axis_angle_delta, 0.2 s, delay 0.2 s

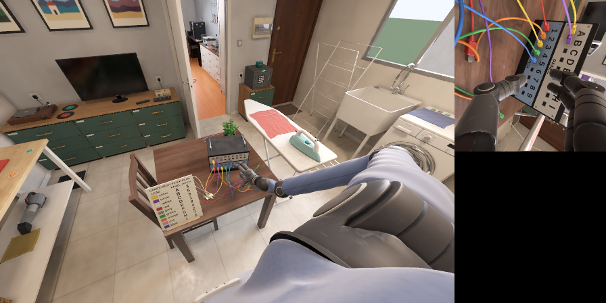R 674 -509 866, 87 -2 -49, 49 12 86, 42, tips 0 -18 177, 15 47 178, -15 47 178. Base. Camera 123 -55 1737, 61 -39 -69, -54 -84 0

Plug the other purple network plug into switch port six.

position: 0.4 0.8 -0.8; rotation: 0.95 -0.05 -0.31 27.6; thumb: 0.0 0.0 0.0; index: 0.0 0.0 0.0; middle: 0.0 0.0 -0.1
base: 0.0 0.0 0.0
